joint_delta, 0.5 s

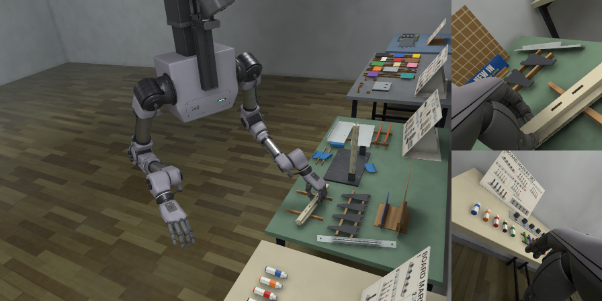R joints -32 9 132 0 -48 0, 351 -305 225, 26 -11 -96, 96 12 25, 96, tips 15 -12 123, 26 105 124, 5 106 125, -16 106 122, -40 102 103. L joints -28 13 95 -9 -33 35, 299 382 31, 0 0 -100, -94 -33 0, 14, tips 15 -31 124, 22 -61 124, 5 -60 125, -12 -59 121, -30 -59 109. Torso joints 572. Base. Camera 1295 -573 1095, -78 40 -49, 50 86 -10

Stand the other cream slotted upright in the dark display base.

R500499500500500499500t500500500i500500500r500500500 L486511543510470501486t503471487i499513495m500511495r500504499l501500500 B500500500
